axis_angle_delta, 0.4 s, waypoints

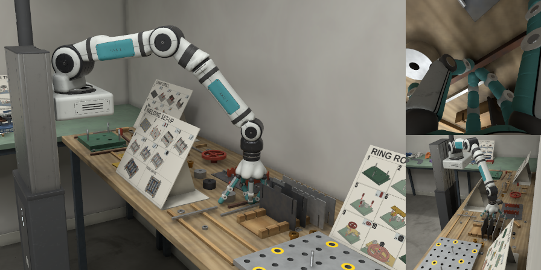R 520 -447 14, 0 -1 -100, 0 -100 1, 6, tips 0 -11 145, 100 -33 140, 6 9 146, -6 9 145, -101 -33 139. Base. Camera -372 -1609 654, 50 83 -27, 86 -51 1

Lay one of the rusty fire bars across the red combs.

position: -0.2 0.1 0.2; rotation: 0.66 0.75 -0.01 0.4; gripper: 0.0; thumb: 0.0 2.0 -1.3; index: -0.6 0.2 0.4; middle: -1.0 -1.5 -1.1; ring: 1.0 -1.5 -1.1; little: 0.1 0.0 0.1
base: 0.0 0.0 0.0
